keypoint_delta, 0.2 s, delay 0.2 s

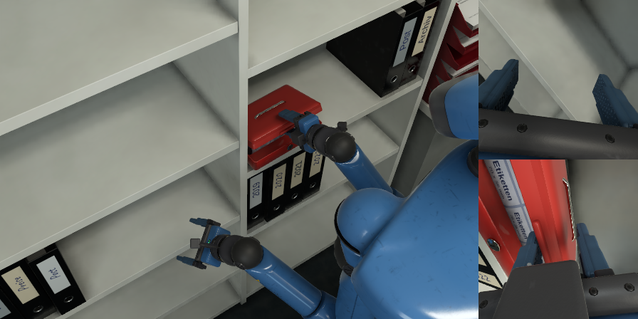R 125 1197 1044, -53 42 74, -24 -91 34, 46. L -141 1334 748, -68 56 47, 31 -36 88, 94. Camera 2214, -1 79 61, 100 1 0

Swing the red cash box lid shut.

R509526488499495502501504499 L500500500
